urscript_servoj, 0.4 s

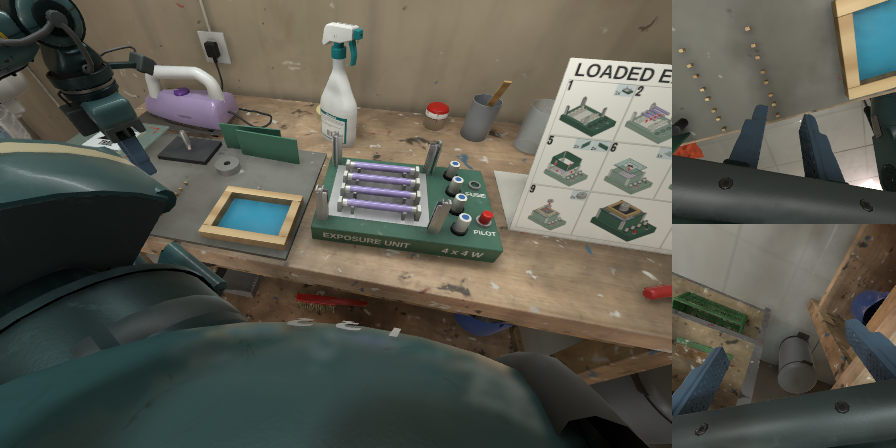R joints 104 92 -82 131 -77 106 -110, 290 -367 162, 1 -1 -100, 49 87 0, 110. L joints 88 121 -76 117 -83 101 -8, 201 540 136, 0 -1 -100, -9 -100 1, 31. Torso joints 382. Base. Head 36 50. Camera 92 45 425, 52 38 -77, 59 -81 0
servoj([1.8086, 1.6004, -1.4351, 2.2878, -1.3383, 1.8533, -1.9153]) # right
rq_move(0) # right
servoj([1.5397, 2.1050, -1.3286, 2.0356, -1.4503, 1.7608, -0.1452]) # left
rq_move(182) # left
set_torso([0.382])
set_base([0.000, 0.000, 0.0000])
set_head([0.6275, 0.8739])

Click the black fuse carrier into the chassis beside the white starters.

servoj([1.8071, 1.6010, -1.4366, 2.2889, -1.3404, 1.8513, -1.9154]) # right
servoj([1.4555, 2.1973, -1.3434, 1.7635, -1.4792, 1.6976, -0.5151]) # left
set_base([0.000, 0.000, 0.0001])
set_head([0.6246, 0.8736])
